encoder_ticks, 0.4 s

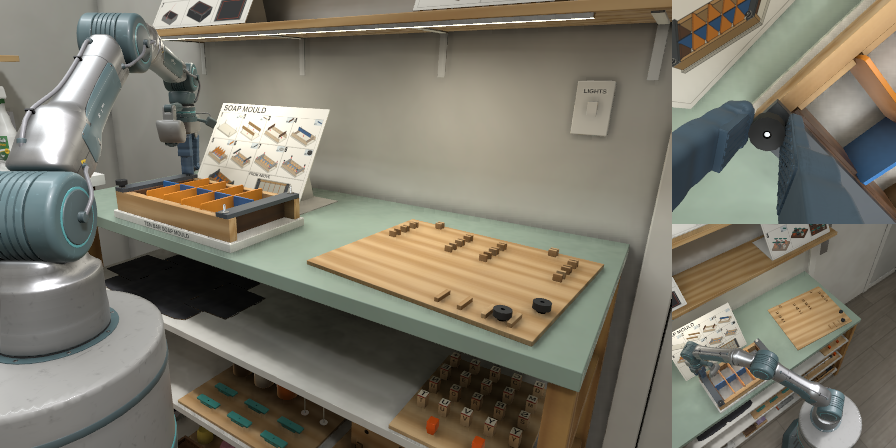R joints -21 48 57 0 74 -85, 689 253 97, 0 0 -100, -96 -27 0, 26. Torso joints 104. Base. Camera -398 -600 359, 89 34 -30, 35 -94 1
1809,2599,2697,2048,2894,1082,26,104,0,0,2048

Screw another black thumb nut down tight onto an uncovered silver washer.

1801,2608,2680,2049,2899,1667,0,104,0,0,2048
